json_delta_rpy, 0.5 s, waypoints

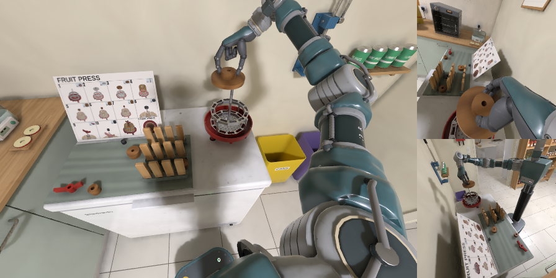R 581 -357 331, -21 22 -95, 71 70 1, 49, tips 16 15 124, 24 79 126, 6 78 125, -10 43 56, -22 42 51. Base. Camera 122 -41 614, 56 -29 -77, -46 -89 0

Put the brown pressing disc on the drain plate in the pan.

{"arm": {"position": {"x": -2.6, "y": -25.3, "z": -23.3}, "rotation": {"roll": -0.4, "pitch": 0.3, "yaw": 0.5}, "grip": 0.35, "thumb": {"thumb_x": 1.4, "thumb_y": 22.9, "thumb_z": -4.1}, "index": {"index_x": -1.3, "index_y": -11.6, "index_z": -1.4}, "middle": {"middle_x": -0.1, "middle_y": -9.9, "middle_z": -2.6}, "ring": {"ring_x": -0.3, "ring_y": -0.5, "ring_z": -0.2}, "little": {"little_x": 0.4, "little_y": 0.0, "little_z": -0.1}}, "base": {"forward": 0.0, "left": 0.1, "turn_left": 0.0}}
